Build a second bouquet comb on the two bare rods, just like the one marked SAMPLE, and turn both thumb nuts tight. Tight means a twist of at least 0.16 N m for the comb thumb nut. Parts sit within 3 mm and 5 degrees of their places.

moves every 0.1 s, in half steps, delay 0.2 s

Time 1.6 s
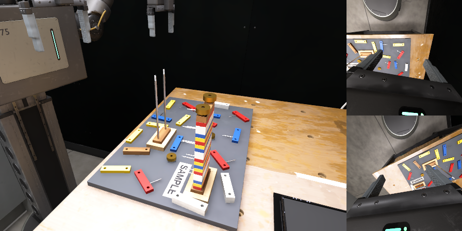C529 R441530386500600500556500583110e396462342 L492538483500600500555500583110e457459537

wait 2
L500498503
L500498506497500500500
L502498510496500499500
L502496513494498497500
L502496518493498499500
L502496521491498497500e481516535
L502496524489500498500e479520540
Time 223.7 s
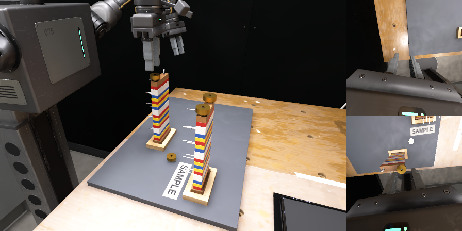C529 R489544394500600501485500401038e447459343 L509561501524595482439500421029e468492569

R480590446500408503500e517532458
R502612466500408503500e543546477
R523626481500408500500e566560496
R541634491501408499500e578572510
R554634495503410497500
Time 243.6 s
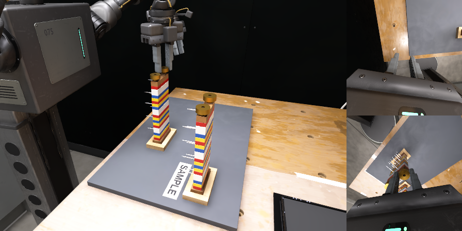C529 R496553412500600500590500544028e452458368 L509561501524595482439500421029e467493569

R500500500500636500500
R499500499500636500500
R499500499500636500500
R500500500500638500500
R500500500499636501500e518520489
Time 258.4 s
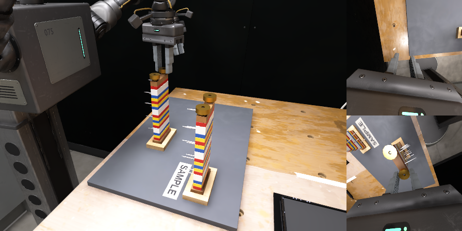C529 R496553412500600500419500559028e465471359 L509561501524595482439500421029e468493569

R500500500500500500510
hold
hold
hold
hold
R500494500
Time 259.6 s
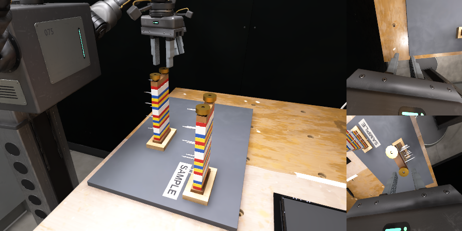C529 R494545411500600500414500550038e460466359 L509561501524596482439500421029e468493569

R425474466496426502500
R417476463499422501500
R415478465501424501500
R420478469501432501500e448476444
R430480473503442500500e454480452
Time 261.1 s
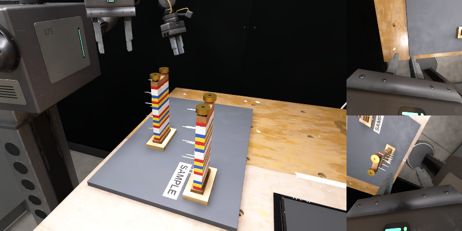C529 R466536400500600500406500465060e442455340 L509561501524595482439500421029e468492569

hold
hold
hold
hold
hold
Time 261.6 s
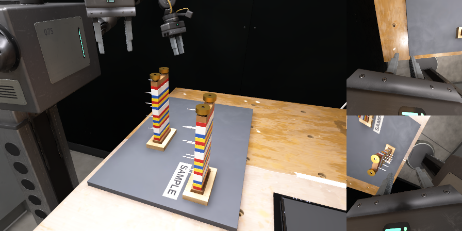C529 R466536400500600500406500465060e442455340 L509561501524595482439500421029e468492569

done
